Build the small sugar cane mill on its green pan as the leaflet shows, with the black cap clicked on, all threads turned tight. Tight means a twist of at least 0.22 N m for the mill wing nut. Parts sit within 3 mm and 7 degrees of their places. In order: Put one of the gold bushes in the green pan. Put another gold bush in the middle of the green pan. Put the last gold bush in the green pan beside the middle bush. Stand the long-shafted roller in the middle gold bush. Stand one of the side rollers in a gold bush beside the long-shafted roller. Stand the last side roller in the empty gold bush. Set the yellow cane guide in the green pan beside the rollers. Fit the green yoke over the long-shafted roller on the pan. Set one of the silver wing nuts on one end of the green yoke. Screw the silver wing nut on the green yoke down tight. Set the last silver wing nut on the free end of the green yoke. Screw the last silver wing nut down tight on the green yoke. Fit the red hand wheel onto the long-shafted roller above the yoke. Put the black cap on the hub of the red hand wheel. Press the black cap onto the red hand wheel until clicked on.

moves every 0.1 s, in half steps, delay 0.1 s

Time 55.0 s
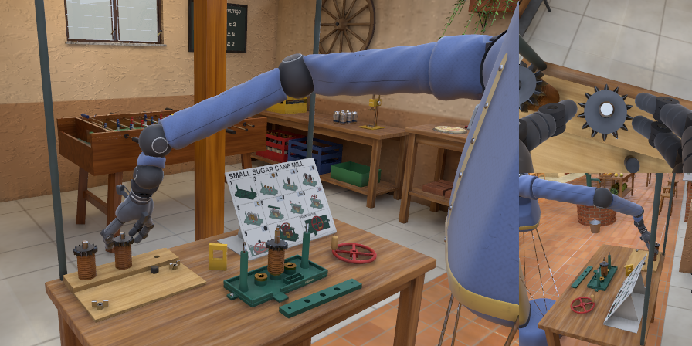C515 R403643567461586532562498579059t500459676i515540678m485540678e528519575

Rt500505499i500498499m500496499
R500498496t500517495i500489497m500487496
R500498496t500529490i500480494m500478493
Rt500532489i500476493m500474492
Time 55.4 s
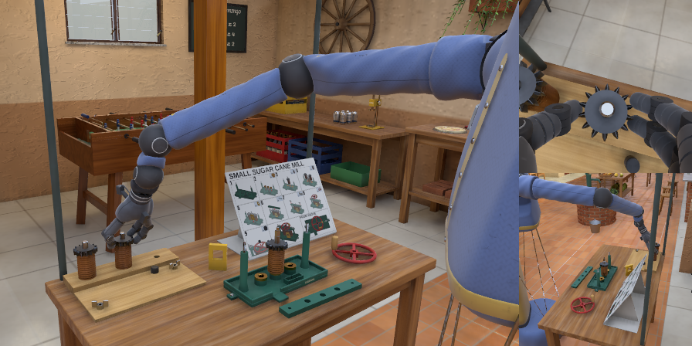C515 R403644567461586532562498579053t500462676i515537678m485538678e527519575

Rt500532489i500475493m500473493
hold
Ri500476494
Ri500480495m500472493
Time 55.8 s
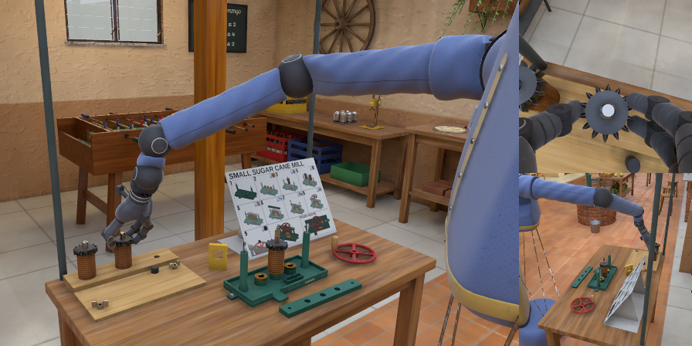C515 R403644567462586532562498579051t500463676i515534677m485538678e527519575

hold
hold
R502482498
R504466497
R514448498500502500500
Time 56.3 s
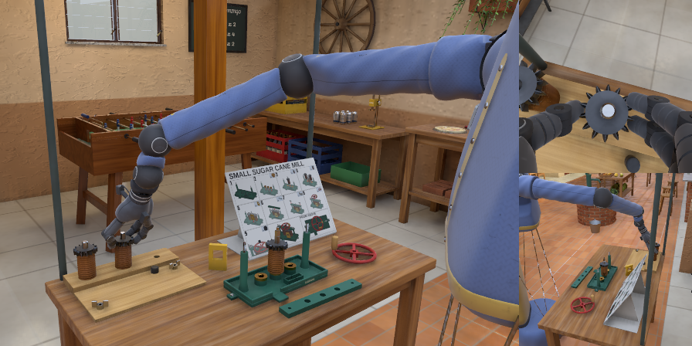C515 R403642567462587532562498579051t500463676i515534678m485539678e528518576

R531440494500508500500
R562444489500524500500
R588458484500540500500
R603474480500548500500
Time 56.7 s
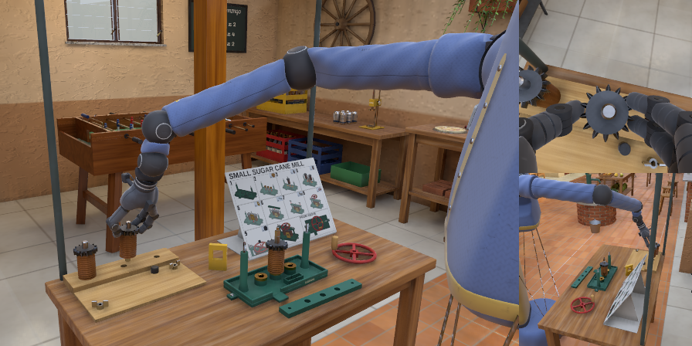C515 R412632566465587536570499571050t500463676i515534678m485539678e532513580

R607484481500552498500e495498495
R607488481500554498500e480470482
R607490483502554498500e469444472
R605486484502554498500
